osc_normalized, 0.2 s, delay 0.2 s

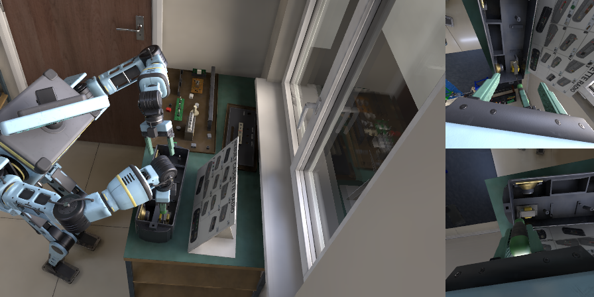R 593 -33 218, 1 1 -100, -41 91 0, 29. L 499 135 289, 37 -30 -88, 93 11 36, 80. Base. Camera 943 -758 1461, -15 65 -75, 92 36 13

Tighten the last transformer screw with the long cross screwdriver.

[-0.002, 0.005, -0.017, -0.006, -0.002, -0.324, 1.00, 0.000, 0.000, 0.000, 0.000, 0.000, 0.000, -0.46, 0.000, 0.000, 0.000]
